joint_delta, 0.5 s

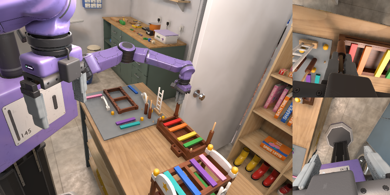R joints 153 31 75 97 98 130 -162, 348 -90 544, 0 0 -100, 0 -100 0, 94. L joints 121 81 46 66 71 95 -170, 442 660 174, 0 0 -100, 84 -55 0, 15. Torso joints 805. Base. Camera 624 -317 793, -32 78 -54, 90 43 10

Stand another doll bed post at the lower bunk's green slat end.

R501499500498500502498500 L579484394500539479505508 T499 B500500500
